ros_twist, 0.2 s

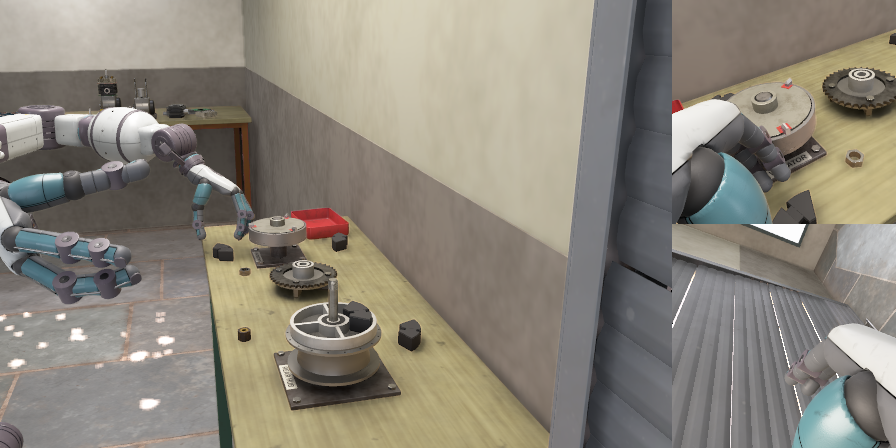R 617 -520 358, 99 -3 11, 1 -91 -41, 119, tips 21 -14 152, 30 130 154, 6 130 155. L 637 344 62, -3 -39 -92, -100 7 0, 65, tips 22 -15 153, 30 -100 155, 6 -101 154. Base. Camera 765 -1168 541, 9 95 -30, 100 -10 -1

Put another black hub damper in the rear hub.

right_twist: {linear: {x: 0.000, y: 0.000, z: 0.000}, angular: {x: 0.00, y: 0.00, z: 0.00}}
right_gripper: {position: 0.119}
right_thumb: {thumb_x: 0.000, thumb_y: 0.000, thumb_z: 0.000}
right_index: {index_x: 0.000, index_y: 0.000, index_z: 0.000}
right_middle: {middle_x: 0.000, middle_y: 0.000, middle_z: 0.000}
left_twist: {linear: {x: 0.000, y: 0.000, z: -0.042}, angular: {x: 0.00, y: 0.00, z: 0.00}}
left_gripper: {position: 0.065}
left_thumb: {thumb_x: 0.000, thumb_y: 0.000, thumb_z: 0.000}
left_index: {index_x: 0.000, index_y: 0.000, index_z: 0.000}
left_middle: {middle_x: 0.000, middle_y: 0.000, middle_z: 0.000}
cmd_vel: {linear: {x: 0.000, y: 0.000}, angular: {z: 0.00}}
